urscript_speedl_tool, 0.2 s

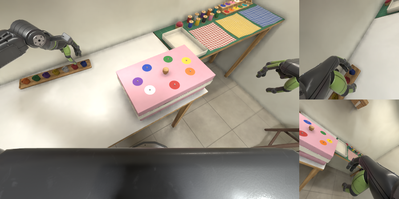R 418 349 258, -1 96 26, -26 -26 93, 43, tips 15 18 124, 24 76 125, 6 76 125, -10 40 66, -21 39 59. L -376 440 477, 1 100 0, -1 0 -100, 44, tips 15 -17 124, 24 -76 125, 6 -76 125, -10 -40 66, -21 -39 59. Base. Head 0 62. Camera 568, 0 88 47, 100 0 0

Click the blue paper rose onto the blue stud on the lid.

speedl(in_tool([0.000, 0.000, 0.000, 0.00, 0.00, 0.00]), a=5) # right
rq_move(140) # right
set_thumb([0.000, 0.000, 0.000]) # right
set_index([0.000, 0.000, 0.000]) # right
set_middle([0.000, 0.000, 0.000]) # right
set_ring([0.000, 0.000, 0.000]) # right
set_little([0.000, 0.000, 0.000]) # right
speedl(in_tool([-0.034, -0.064, 0.033, 0.04, -0.03, -0.37]), a=5) # left
rq_move(138) # left
set_thumb([0.000, 0.000, 0.000]) # left
set_index([0.000, 0.000, 0.000]) # left
set_middle([0.000, 0.000, 0.000]) # left
set_ring([0.000, 0.000, 0.000]) # left
set_little([0.000, 0.000, 0.000]) # left
set_base([0.000, 0.000, 0.00])
set_head([0.00, 0.00])
